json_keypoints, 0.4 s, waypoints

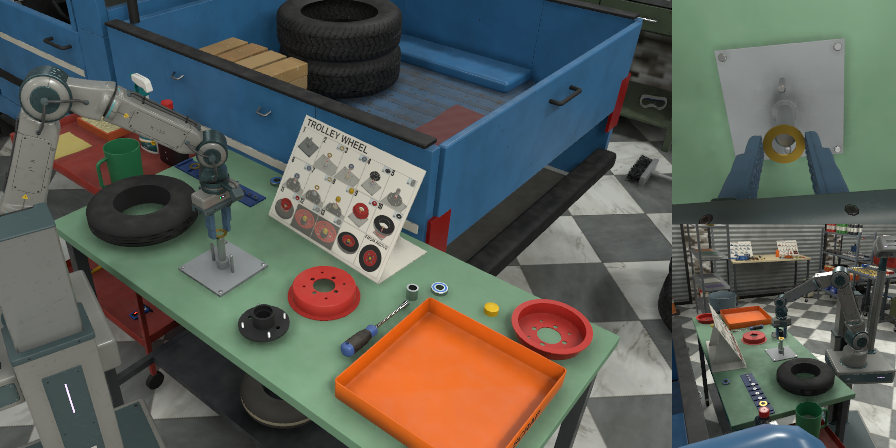R -34 -433 998, 1 1 -100, -30 95 0, 35. Base. Camera -1312 23 1939, 70 -43 -57, -52 -85 1
{"arm": {"points": [-35.0, -433.8, 1118.4, -25.9, -459.3, 998.3, -42.7, -406.8, 998.5]}, "base": [0.0, 0.0, 0.000]}

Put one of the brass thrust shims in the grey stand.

{"arm": {"points": [-36.6, -431.9, 1099.2, -28.8, -456.3, 979.2, -44.3, -407.9, 979.1]}, "base": [-0.1, 0.0, 0.000]}
